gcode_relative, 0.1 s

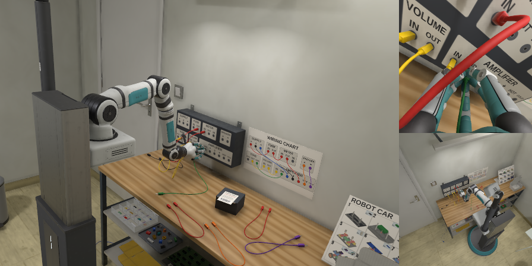R 779 99 923, 98 0 -18, -6 -95 -31, 11, tips 0 -12 148, 13 -4 148, 8 11 148, -9 12 148, -13 -4 148. Base. Camera -544 -1134 1688, 68 65 -34, 71 -70 9

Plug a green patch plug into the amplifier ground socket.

G91 G1 X0.0 Y0.0 Z0.0 A0.0 B0.0 C0.0 S10.8
M100 (thumb) 0.0 11.2 -8.8
M100 (index) -14.2 4.2 -14.8
M100 (middle) -8.2 -12.9 -14.7
M100 (ring) 8.6 -11.9 -14.5
M100 (little) 15.1 4.2 -14.6
